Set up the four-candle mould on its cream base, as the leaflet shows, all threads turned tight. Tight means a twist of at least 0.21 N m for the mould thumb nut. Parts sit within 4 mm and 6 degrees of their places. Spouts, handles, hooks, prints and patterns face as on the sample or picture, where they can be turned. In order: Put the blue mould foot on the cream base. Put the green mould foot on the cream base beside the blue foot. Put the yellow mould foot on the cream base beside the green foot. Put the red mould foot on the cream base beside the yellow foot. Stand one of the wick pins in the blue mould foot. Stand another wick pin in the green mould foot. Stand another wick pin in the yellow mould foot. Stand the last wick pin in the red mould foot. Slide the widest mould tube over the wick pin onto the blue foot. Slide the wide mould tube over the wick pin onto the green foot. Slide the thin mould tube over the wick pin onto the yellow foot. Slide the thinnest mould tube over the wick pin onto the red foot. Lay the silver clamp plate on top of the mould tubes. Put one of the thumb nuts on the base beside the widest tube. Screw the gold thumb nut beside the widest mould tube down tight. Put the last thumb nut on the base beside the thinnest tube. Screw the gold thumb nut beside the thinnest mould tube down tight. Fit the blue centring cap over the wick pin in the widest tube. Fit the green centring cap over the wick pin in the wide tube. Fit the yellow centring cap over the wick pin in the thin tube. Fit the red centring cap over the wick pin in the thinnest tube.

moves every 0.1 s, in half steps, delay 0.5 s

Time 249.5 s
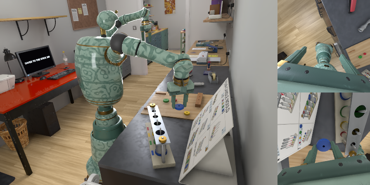C523 R537602442497598517402500481044e475526459 L513551654500600499545499411110e451510689

R441488417499478501500e503538491
R450500431499480501500e511540491
R470510459499488501500e510532493
R490518485e504522496
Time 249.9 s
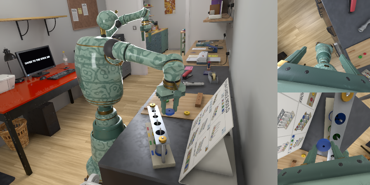C523 R524598422494598516407501463044e469532456 L513551654500600499545499411110e451511689

Re503510497
R500504500
hold
hold
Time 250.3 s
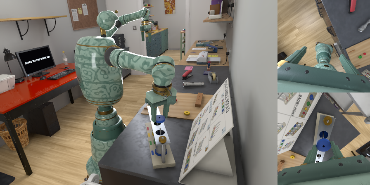C523 R514597409492598516413501451044e470539455 L513551654500600499545499411110e451511689

hold
hold
hold
R501504501
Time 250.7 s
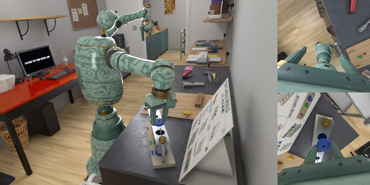C523 R513599408491599515413500450044e470542454 L513551654500600499545499411110e451510689

R504510501
R506514500
R506512500
R503512500
R500510500
R500510500
R497512500
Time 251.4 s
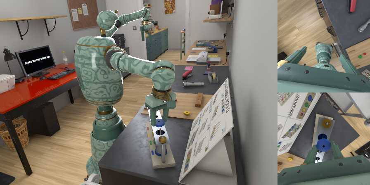C523 R514601408491599515413500450044e471543454 L513551654500600499545499411110e451510689

R496516499
R497516497
R497516497
R499514499
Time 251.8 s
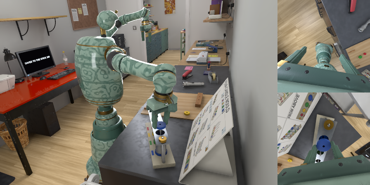C523 R515604408491599515413500450044e472544454 L513551654500600499545499411110e451510689

R499512499
R499510501
R499506501
hold
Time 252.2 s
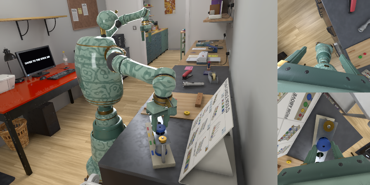C523 R514607408491599515413500450044e472545454 L513551654500600499545499411110e451510689

hold
R500500500500500500511
hold
hold
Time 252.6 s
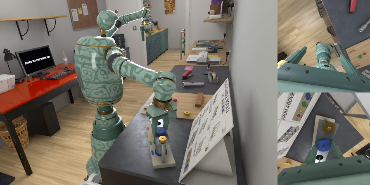C523 R514610407491599515413500450044e472546454 L513551654500600499545499411110e451510689

hold
hold
hold
R500472500
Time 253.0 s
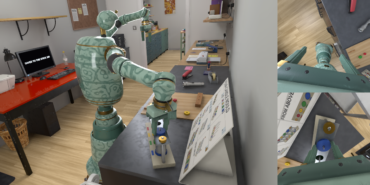C523 R514610407491599515413500450049e472546454 L513551654500600499545499411110e451510689

R501444504500498500500
R509436528500494500500
R522444555500488500500
R531474577500484500500
R536506592501482501500e475492500
R536522597503480500500
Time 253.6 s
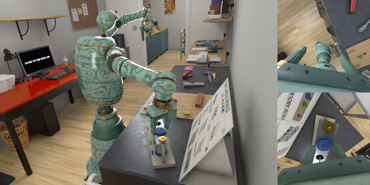C523 R515606407491599515413500450055e471544454 L513551654500600499545499411110e451510689

R536524597503480500500
R534524600503480500500
R534524600501478499500
R532524601501478499500e514508500
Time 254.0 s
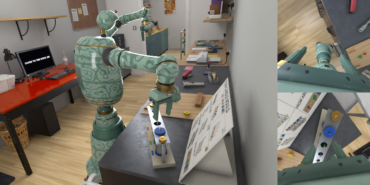C523 R519597418490599513417500444055e466538454 L512551654500600499545499411110e451510689

R529524602501480501500e523512500
R527524602501480501500e528512500
R524524602501480499500e533510501
R520524603501480499500e538510504
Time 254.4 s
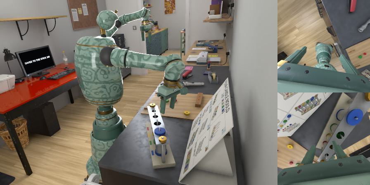C523 R528603442488599512428500431055e465538454 L513551654500600499545499411110e451510689

R517524603501480501500e541518504
R514524603503480500500
R508524603501480499500
R503522603500480500500
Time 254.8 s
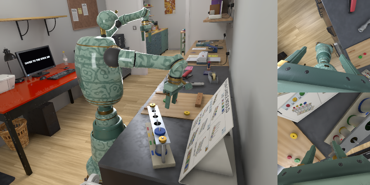C523 R534608464486599510440499420055e471540454 L513551654500600499545499411110e451510689

R500522603500480500500
R495524602501480499500
R494522603503480500500
R493522602501480501500
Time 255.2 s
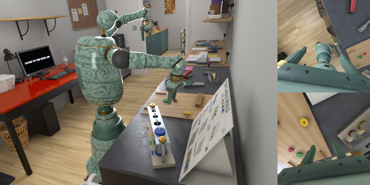C523 R537614487485598508453500412055e481544456 L513551654500600499545499411110e451510689

R494524600500480500500
R494530589501482499500
R495534571501486499500
R496530538
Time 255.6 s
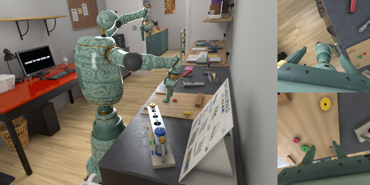C523 R537619509484599505467500406055e495550460 L513551654500600499545499411110e451510689

R497522511
R499510501
R500502500
hold
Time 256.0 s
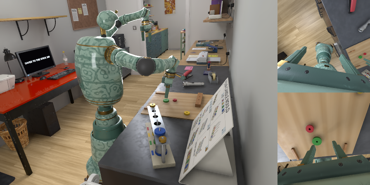C523 R536624528483599503479499402055e506557466 L513551654500600499545499411110e451510689

hold
hold
R499512499
R500524500
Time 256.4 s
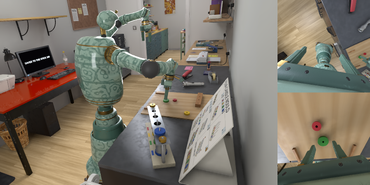C523 R535629533483599503482500402055e510561469 L513551654500600499545499411110e451510689

R500528500
R500526500
R499514499
R499504499
hold
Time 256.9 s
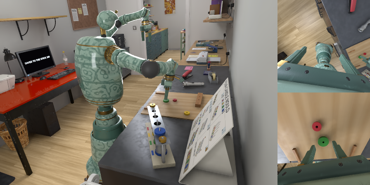C523 R536630533483599503482500402055e510561469 L513551654500600499545499411110e451510689

R500498500500500500460
R500498500500500500460
R500500500500500500460
R500500500500500500490
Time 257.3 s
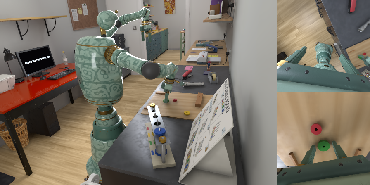C523 R536635533483599503482500402055e510563470 L513551654500600499545499411110e451510689

R500500500500500500490
R500500500500500500490
hold
hold
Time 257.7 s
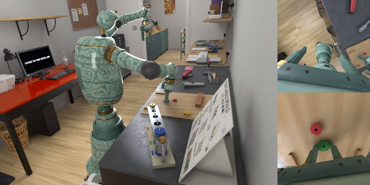C523 R536635533483599503482500402039e510563470 L513551654500600499545499411110e451510689

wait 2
R497480500
R499460496
R495450470
R491450444501502501500
R486456417501504501500
R483464403500504500500e423452456
R483468397499506501500e419456463 Le497494497
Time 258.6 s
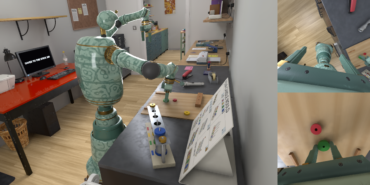C523 R536634533483599503482500402039e510562470 L513551654500600499545499411110e451510689

R483468397499506501500
R485468396499504501500
R485466396500504500500
R483466397499506501500e431474488
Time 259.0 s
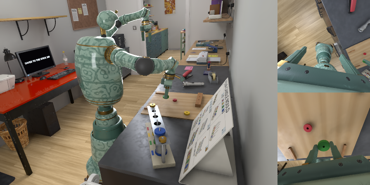C523 R534624522483599504481501402039e501553463 L513551654500600499545499411110e451510689

R483468397e438482492
R483468397497504500500e448486496
R485468396499506499500e453484499
R483468397500506500500e463488500
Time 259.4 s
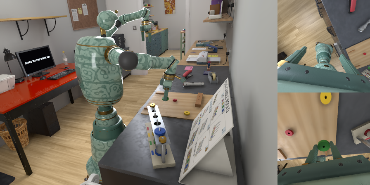C523 R531616496483598505477501403039e478542455 L513551654500600499545499411110e450510689

R483468397499504501500e472494500
R485468398499504501500e480496500
R485468398497506500500e489496500
R486468397497506500500e496496501
